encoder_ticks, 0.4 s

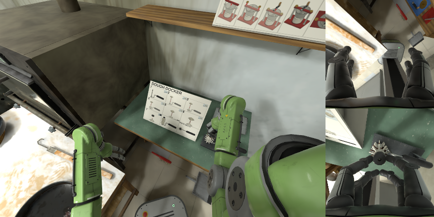R joints 33 -34 87 56 127 139 -154, 384 -397 151, 0 0 -100, -39 -92 0, 27, tips 18 -21 147, 18 21 147, -18 6 142, -18 -8 143. L joints 1 -46 85 69 128 137 -142, 394 201 129, 0 0 -100, 0 -100 0, 126, tips 18 74 147, 18 -74 147, -18 -74 147, -18 74 147. Torso joints 825. Base. Camera 107 -19 808, 62 -15 -77, -24 -97 0
2429,1662,3038,2680,3488,3635,299,27,18,-21,147,18,21,147,-18,6,142,-18,-8,143,2056,1521,3009,2833,3509,3604,430,126,18,74,147,18,-74,147,-18,-74,147,-18,74,147,825,0,0,2048

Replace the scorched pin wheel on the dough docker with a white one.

2410,1705,2962,2743,3441,3697,665,38,18,-28,147,18,27,147,-18,19,144,-18,-20,145,2056,1522,3009,2832,3509,3604,430,126,18,74,147,18,-74,147,-18,-74,147,-18,74,147,825,0,0,2048
